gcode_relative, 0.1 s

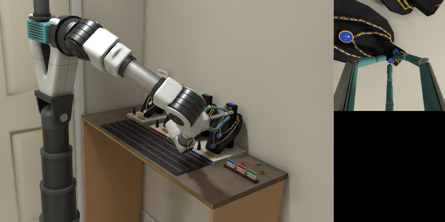R 655 -327 182, 99 -10 2, -2 1 100, 21, tips 0 -16 199, 15 10 200, -14 9 200. Base. Camera -651 -1277 722, 66 68 -32, 72 -69 4

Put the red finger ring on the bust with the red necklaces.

G91 G1 X-5.6 Y0.6 Z0.2 A0.0 B0.0 C0.0 S21.3
M100 (thumb) 0.0 -1.1 0.4
